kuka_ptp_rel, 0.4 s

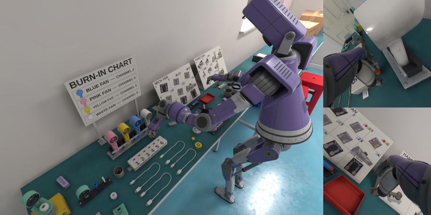R joints 9 21 -11 121 4 -49 14, 468 -177 122, 41 2 -91, 90 15 41, 45, tips 15 17 124, 24 77 125, 6 77 125, -10 40 66. L joints 45 31 -20 65 -1 -89 93, 493 457 31, 0 1 -100, -1 -100 -1, 31, tips 15 -24 124, 24 -69 125, 6 -71 127, -10 -40 66. Torso joints 498. Base. Camera -98 918 899, 56 -51 -65, -70 -71 -5

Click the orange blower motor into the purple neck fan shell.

R: PTP_REL {A1 -0.02, A2 0.03, A3 0.01, A4 -0.06, A5 0.05, A6 0.06, A7 0.00}
R: GRIP(44.9)
L: PTP_REL {A1 0.01, A2 0.21, A3 -0.14, A4 0.48, A5 0.22, A6 -0.44, A7 0.02}
L: GRIP(30.3)
L: SET_middle({middle_x 0.4, middle_y 3.0, middle_z -3.0})
